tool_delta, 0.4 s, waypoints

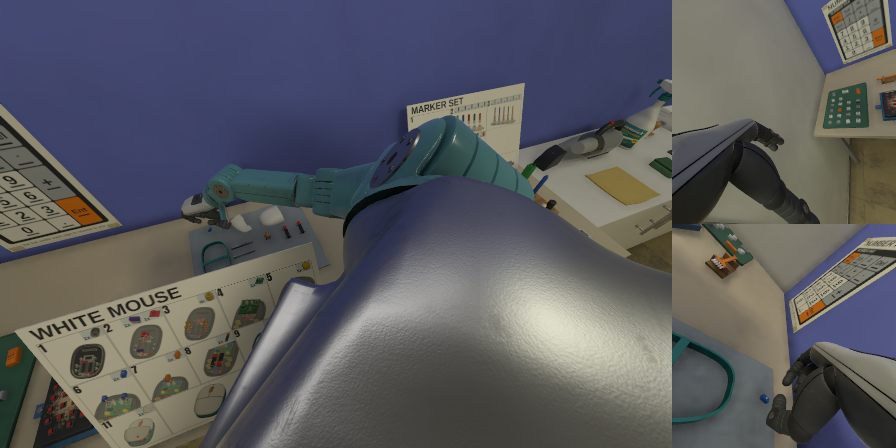R -377 598 487, -13 98 18, -99 -14 5, 7, tips 18 31 107, 18 63 108, 6 44 74. L -502 215 -375, 0 100 0, 93 0 -36, 96, tips 15 12 123, 21 -106 124, 4 -106 125. Base. Head -69 51. Camera 1455, 0 78 63, 100 0 0

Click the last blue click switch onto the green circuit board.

R504497522499501491494t500503499i500497499m500500499 L500500500 B500500500
